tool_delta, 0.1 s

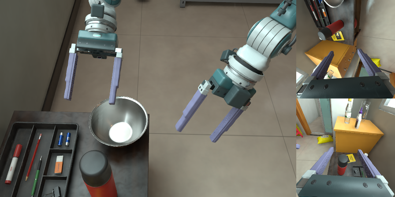R -112 452 340, -9 41 -91, -100 -4 8, 80. L 116 507 293, -44 82 -35, 88 47 -2, 80. Camera 876, 1 80 60, 100 -2 0

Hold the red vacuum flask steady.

R501500503498507505500 L503493497497511516500
